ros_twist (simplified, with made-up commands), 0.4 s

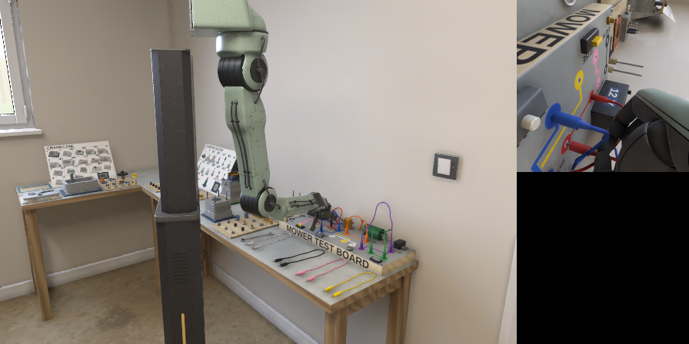R 535 418 82, 83 25 -49, -29 96 0, 0, tips 23 48 129, 26 62 131, 8 54 75, -13 52 67. Base. Camera -58 -1091 671, 16 96 -23, 99 -16 0

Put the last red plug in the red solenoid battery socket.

twist: {linear: {x: 0.003, y: -0.006, z: -0.044}, angular: {x: 0.00, y: 0.00, z: 0.00}}
gripper: {position: 0.000}
thumb: {thumb_x: 0.000, thumb_y: 0.000, thumb_z: 0.000}
index: {index_x: 0.000, index_y: 0.000, index_z: 0.000}
middle: {middle_x: 0.000, middle_y: 0.000, middle_z: 0.000}
ring: {ring_x: 0.000, ring_y: 0.000, ring_z: 0.000}
cmd_vel: {linear: {x: 0.000, y: 0.000}, angular: {z: 0.000}}
